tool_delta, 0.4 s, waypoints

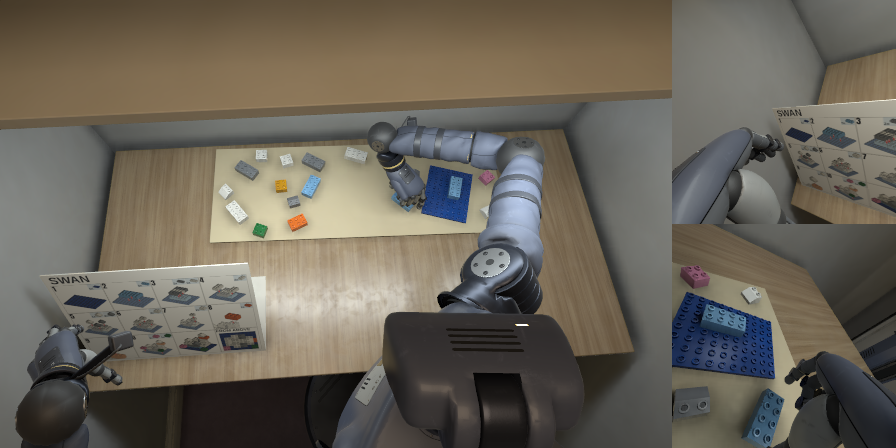R 214 1042 506, 0 100 -1, 74 0 -67, 54, tips 15 0 124, 15 94 126, 6 44 74, -10 40 66, -22 39 59. L -402 758 58, 0 100 0, 74 0 -68, 96, tips 15 12 123, 21 -106 124, 4 -106 125, -13 -107 122, -28 -104 102. Camera 1098, 2 93 37, 100 -2 0

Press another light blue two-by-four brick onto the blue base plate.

R501498524500500500488t500509500i500493500m500500500r500500499l500500500 L500500500
